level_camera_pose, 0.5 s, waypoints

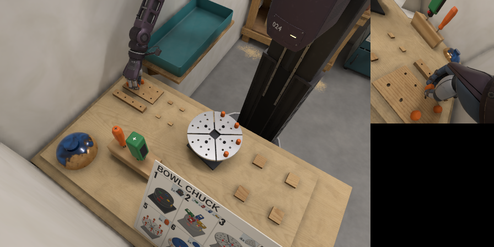R -188 789 656, 0 100 0, -38 0 -92, 9, tips 13 30 105, 20 51 105, 5 52 105, -8 34 50, -18 34 44. Base. Camera 854, 1 86 51, 100 -2 0
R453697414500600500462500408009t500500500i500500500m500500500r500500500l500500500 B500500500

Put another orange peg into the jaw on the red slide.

R477684399500600500478500403000t501509497i499495499m500497499r500502499
